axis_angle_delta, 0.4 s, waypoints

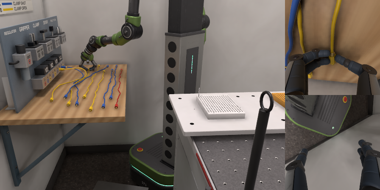R 5 -217 624, 37 16 -92, 78 48 40, 126, tips 0 -75 146, 12 74 147, -12 74 147. L 526 293 853, 21 -15 -97, 59 81 0, 9, tips 0 14 130, 12 -14 130, -12 -12 131. Base. Camera -998 1221 1346, 67 -65 -37, -70 -71 -1

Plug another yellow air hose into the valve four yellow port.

right position: 0.1 0.0 0.0; rotation: 0.64 -0.20 -0.74 0.3; thumb: 0.0 0.0 0.0; index: 0.0 0.0 0.0; middle: 0.0 0.0 0.0
left position: 0.0 0.0 0.6; rotation: 0.83 -0.50 -0.25 0.4; gripper: 0.0; thumb: 0.0 -2.0 -1.4; index: 0.0 1.6 -0.9; middle: 0.0 1.6 -1.1
base: 0.0 0.0 0.0
